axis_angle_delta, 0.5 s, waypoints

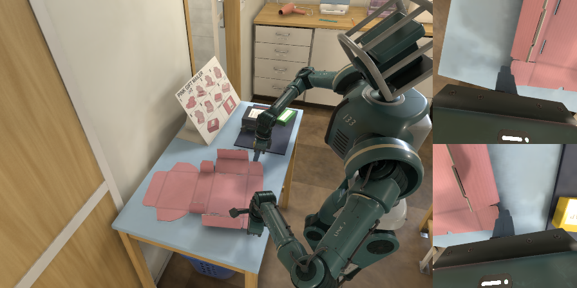R 408 -191 29, 19 13 -97, 6 -99 -13, 0. L 387 186 29, 21 -11 -97, 4 -99 12, 0. Base. Camera 317 850 1019, 19 -74 -65, -98 -20 -6

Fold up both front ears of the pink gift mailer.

right position: -0.3 7.3 2.9; rotation: 1.00 0.01 0.08 2.0; gripper: 0.5
left position: 0.4 -7.3 2.8; rotation: -0.99 0.11 -0.07 2.4
base: 0.0 0.0 0.0
